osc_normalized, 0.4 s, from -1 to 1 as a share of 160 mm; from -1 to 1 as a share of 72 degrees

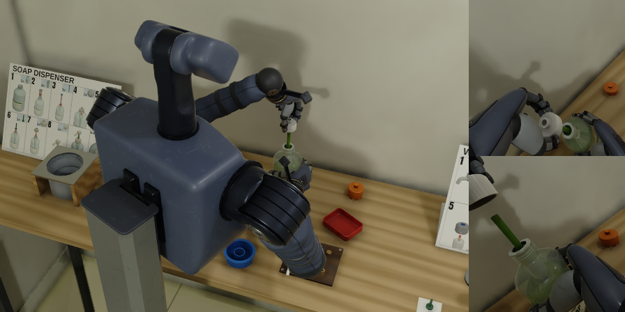R 605 142 944, 31 85 -42, 94 -34 0, 88, tips 15 -3 124, 21 103 125, 4 96 126, -12 98 122, -27 93 108. L 601 138 1120, 0 0 -100, -98 -18 0, 37, tips 15 -20 125, 24 -71 125, 6 -71 125, -10 -43 56, -22 -42 51. Base. Camera -577 -716 2201, 57 52 -64, 67 -74 -1

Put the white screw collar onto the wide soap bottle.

[0.000, 0.000, 0.000, 0.000, 0.000, 0.000, -0.50, 0.000, 0.000, 0.000, 0.000, 0.000, 0.000, 0.000, 0.000, 0.000, 0.000, 0.000, 0.000, 0.000, 0.000, 0.000, 0.007, -0.002, -0.035, 0.000, 0.000, 0.000, 0.56, 0.000, 0.000, 0.000, 0.000, 0.000, 0.000, 0.000, 0.000, 0.000, 0.000, 0.000, 0.000, 0.000, 0.000, 0.000, 0.000, 0.000, 0.000]
